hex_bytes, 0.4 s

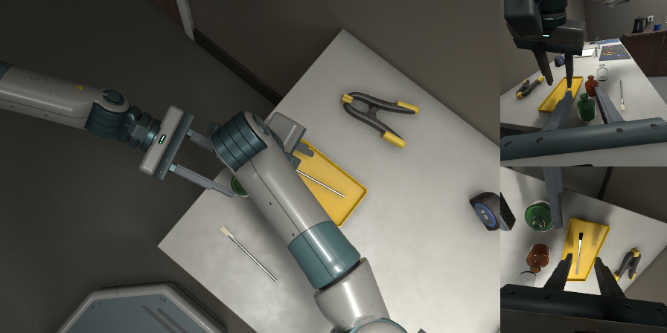R 96 938 166, 40 91 3, 49 -24 84, 50. L -25 928 142, 88 26 -40, -42 0 -91, 50. Camera 1005, 0 99 17, 100 0 0

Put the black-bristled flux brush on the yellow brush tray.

7A78365DE8008008009CA99A7FD5148008008009B8
